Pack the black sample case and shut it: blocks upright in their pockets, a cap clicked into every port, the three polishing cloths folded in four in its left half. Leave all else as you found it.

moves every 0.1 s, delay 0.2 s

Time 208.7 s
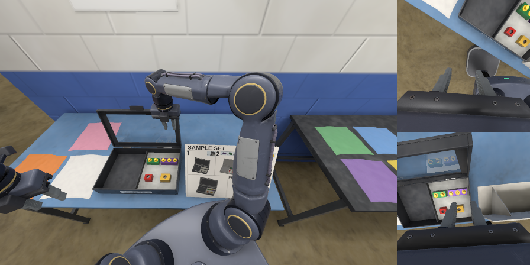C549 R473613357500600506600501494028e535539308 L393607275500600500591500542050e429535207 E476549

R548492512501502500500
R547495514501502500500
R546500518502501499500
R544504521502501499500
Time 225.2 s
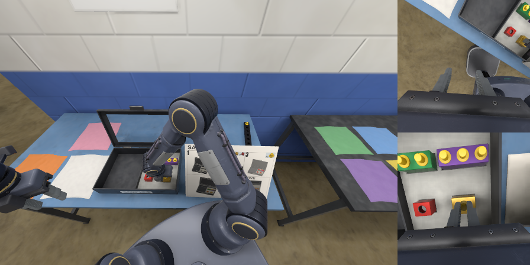C549 R456673323500598519600500498012e499550308 L393607276500600500591500542050e429535208 E476549

R501500500
hold
hold
hold
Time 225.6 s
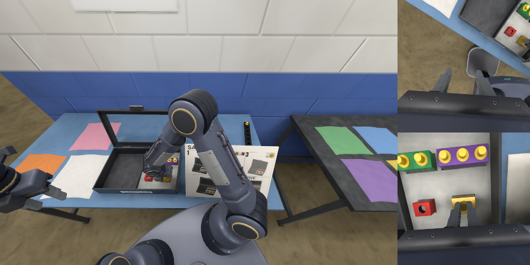C549 R456672323500598519600500498012e499549308 L393607276500600500591500542050e429535207 E476549

hold
hold
R502499500
R502498500
R502497500
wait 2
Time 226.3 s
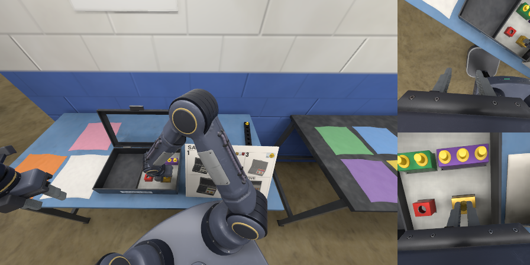C549 R456672323500598519600500498012e500549308 L393607276500600500591500542050e429535207 E476549

hold
hold
R501499500501500500510
R501499500500500500508
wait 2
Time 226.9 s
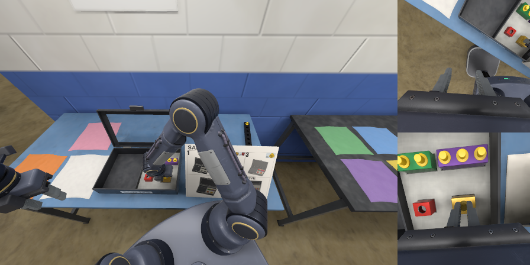C549 R456672323500598519600500498012e500549308 L393607276500600500591500542050e429535207 E476549

R501497499
R501493499
R501489499
R501485499500500500508
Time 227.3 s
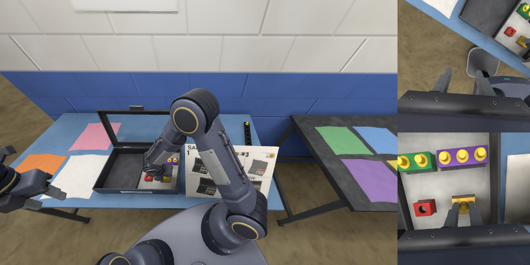C549 R456671323500598519600500498020e501549308 L393607276500600500591500542050e429535207 E476549

R501477499
R501470499
R501463501
R501459502
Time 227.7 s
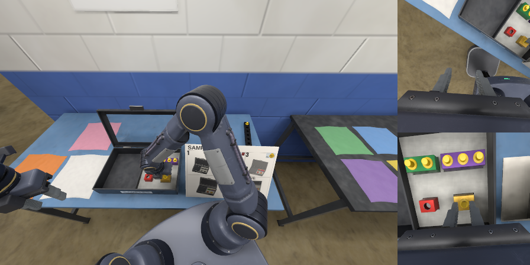C549 R456663323500598519600500498028e507544306 L393607275500600500591500542050e429535207 E476549

R502456505
R501452508
R502453511
R503454514501500500500
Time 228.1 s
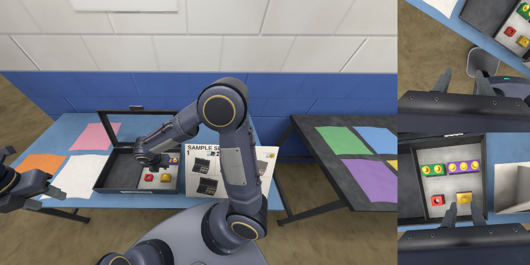C549 R456645325500598519600500499028e519539304 L393607276500600500591500542050e429535207 E476549

R508458518
R515464520501501500500
R523471524
R529477526502501500500
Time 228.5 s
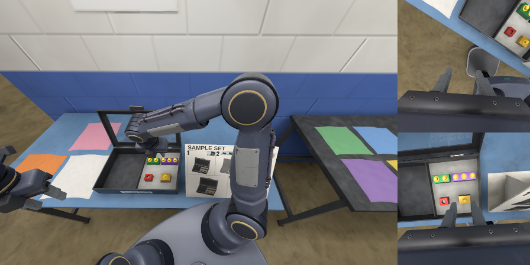C549 R458626332500598520600500498028e529536301 L393607276500600500591500542050e429535208 E476549

R535481529502502499500
R538484529502502499500
R538486529503502500500
R539487530503502500500
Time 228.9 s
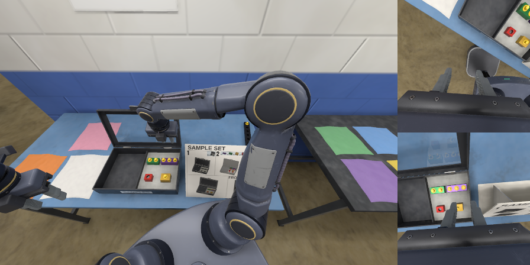C549 R473616345501598522600500496028e540535299 L393607276500600500591500542050e429535207 E476549

R539488529502502499500
R539489530502502499500
R538492529502501500500
R540496529502501500500
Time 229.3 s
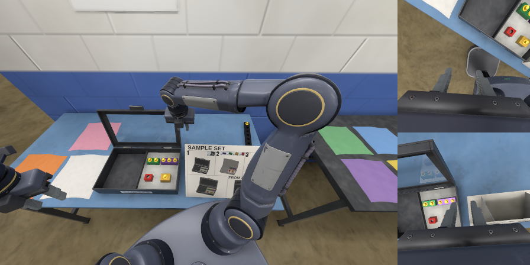C549 R488611357502597525600500493028e549535297 L393607276500600500591500542050e429535207 E476549

R540502529502501500500
R540506529502502500500
R540508529502502499500
R541509529502501499500
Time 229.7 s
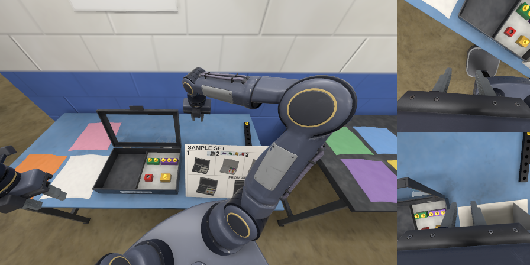C549 R504611370502596527600500492028e553535296 L393607276500600500591500542050e429535207 E476549

R540509528502501500500
R540509529502501500500
R540510529502501500500
R540510529502501500500
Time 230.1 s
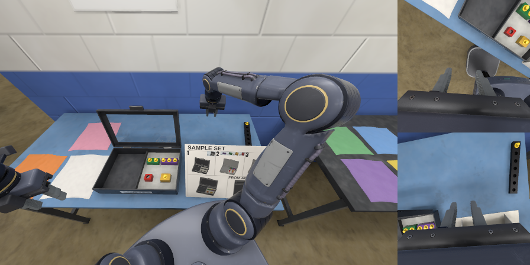C549 R522615383503596529599500490028e554536299 L393607276500600500591500542050e429535207 E476549

R540509528502501500500
R540509528502501500500
R541510528502501499500
R540510529502501499500
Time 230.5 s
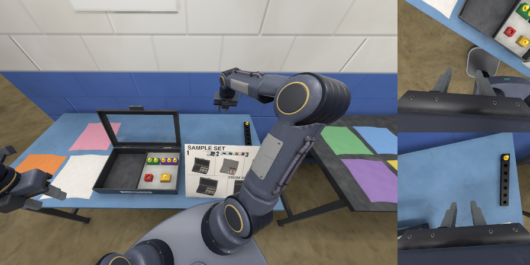C549 R541620397503595532599500488028e555539306 L393607276500600500591500542050e429535207 E476549

R538509528502502500500
R539510527
R538514526502501500500
R537519525
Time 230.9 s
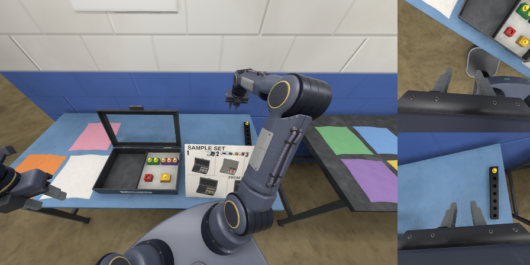C549 R556624408505594533599500486028e557545315 L393607275500600500591500542050e429535207 E476549

R534523523502501500500
R533527520
R532530518501501499500e514526522
R531533518502501499500
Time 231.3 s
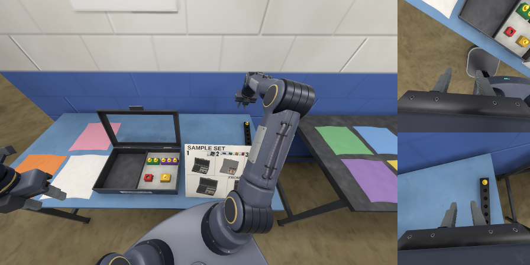C549 R572633419505594535599501485028e561555326 L393607275500600500591500542050e429535207 E476549

R530533518
R529533517
R527533515501501500500
R522533512
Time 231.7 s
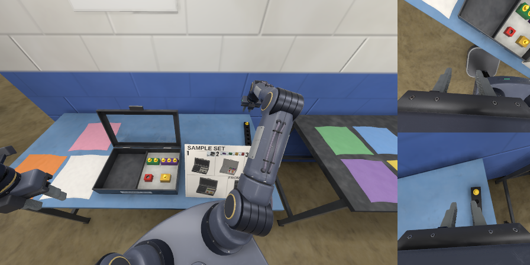C549 R585648427506593536599500484028e567569335 L393607275500600500591500542050e429535207 E476549

R517533509
R511530505
R506527502
R502522500501500500500
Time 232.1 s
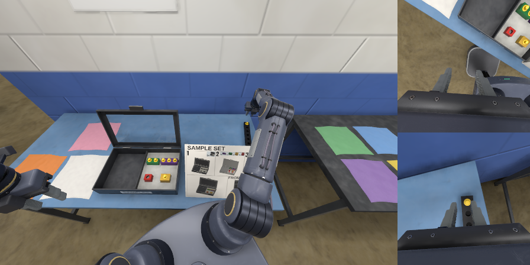C549 R594663433506593536599500484028e571582341 L393607275500600500591500542050e429535207 E476549

R501516499
R500510499
R500503499
hold
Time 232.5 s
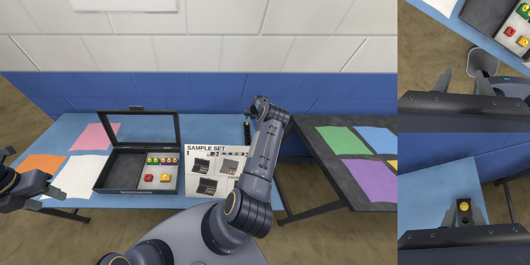C549 R596672433506593537599500484028e572587343 L393607275500600500591500542050e429535207 E476549

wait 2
R499499499
hold
R498499498
R498499498
